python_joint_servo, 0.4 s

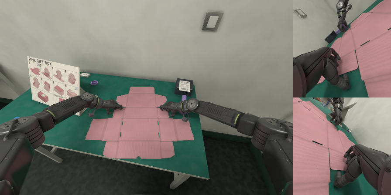R joints 62 41 -90 75 120 -24 -58, 580 -122 6, 13 22 -97, 49 84 26, 31, tips 11 9 91, 13 70 91, 5 37 62, -8 34 56, -18 33 50. L joints 62 40 -85 56 138 -48 -89, 589 198 6, 8 -25 -97, -30 92 -26, 32, tips 12 -9 91, 13 -70 92, 5 -37 63, -8 -34 56, -18 -33 50. Torso joints 731. Base. Camera 132 0 604, 70 0 -71, 0 -100 0
right.servo_j([1.087, 0.708, -1.579, 1.305, 2.093, -0.418, -1.012])
right.gripper.move(0.031)
right.move_thumb(0.011, 0.009, 0.091)
right.move_index(0.013, 0.070, 0.091)
right.move_middle(0.005, 0.037, 0.062)
right.move_ring(-0.008, 0.034, 0.056)
right.move_little(-0.018, 0.033, 0.050)
left.servo_j([1.074, 0.695, -1.486, 0.970, 2.415, -0.846, -1.555])
left.gripper.move(0.032)
left.move_thumb(0.012, -0.009, 0.091)
left.move_index(0.013, -0.070, 0.092)
left.move_middle(0.005, -0.037, 0.063)
left.move_ring(-0.008, -0.034, 0.056)
left.move_little(-0.018, -0.033, 0.050)
torso.move(0.731)
base.move(0.000, 0.000, 0.000)

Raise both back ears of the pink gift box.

right.servo_j([0.930, 0.719, -1.365, 1.325, 2.208, -0.422, -1.232])
right.move_thumb(0.013, 0.009, 0.091)
right.move_index(0.013, 0.070, 0.092)
right.move_middle(0.005, 0.036, 0.062)
right.move_little(-0.017, 0.032, 0.050)
left.servo_j([0.992, 0.695, -1.356, 0.956, 2.514, -0.895, -1.679])
left.move_thumb(0.013, -0.009, 0.091)
left.move_index(0.013, -0.070, 0.091)
left.move_middle(0.005, -0.036, 0.063)
left.move_little(-0.017, -0.033, 0.050)
torso.move(0.730)
